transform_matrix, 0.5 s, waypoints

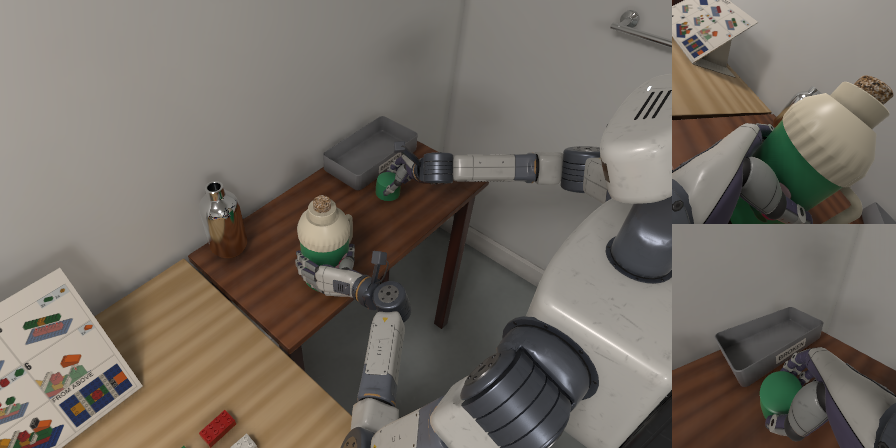R 686 -287 58, 48 32 -82, 54 -84 -1, 58, tips 14 10 124, 22 83 125, 4 85 125, -12 79 121, -28 78 109. L 610 27 87, 80 -54 -25, -56 -83 -2, 96, tips 18 13 122, 23 -109 122, 6 -108 125, -11 -107 122, -28 -105 102. Base. Camera 8 562 1010, 51 -48 -72, -71 -70 -3
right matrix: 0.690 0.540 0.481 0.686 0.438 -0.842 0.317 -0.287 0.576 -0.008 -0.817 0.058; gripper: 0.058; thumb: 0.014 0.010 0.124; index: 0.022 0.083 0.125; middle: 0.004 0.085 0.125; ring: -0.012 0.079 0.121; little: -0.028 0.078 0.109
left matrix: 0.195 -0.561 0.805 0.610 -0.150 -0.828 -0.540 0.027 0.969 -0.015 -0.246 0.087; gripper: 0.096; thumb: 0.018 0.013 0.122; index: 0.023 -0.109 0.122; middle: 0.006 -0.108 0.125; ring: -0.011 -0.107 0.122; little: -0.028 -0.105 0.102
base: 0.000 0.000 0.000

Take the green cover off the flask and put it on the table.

right matrix: 0.690 0.539 0.482 0.686 0.437 -0.842 0.316 -0.287 0.576 -0.007 -0.817 0.035; gripper: 0.044; thumb: 0.018 0.058 0.109; index: 0.021 0.054 0.119; middle: 0.004 0.067 0.121; ring: -0.012 0.072 0.121
left matrix: 0.210 -0.560 0.801 0.609 -0.142 -0.828 -0.542 0.027 0.967 0.000 -0.253 0.081; gripper: 0.091; thumb: 0.014 -0.029 0.123; index: 0.021 -0.075 0.126; middle: 0.005 -0.083 0.126; ring: -0.010 -0.091 0.125
